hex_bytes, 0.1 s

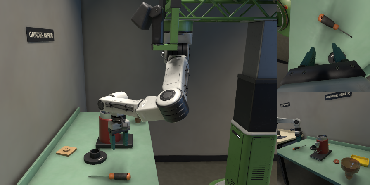R -94 504 983, 0 100 0, -84 0 -54, 56. Base. Camera 640, 0 24 97, 100 0 0

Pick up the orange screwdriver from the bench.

8B386C8AB8037FD5D8666800800800
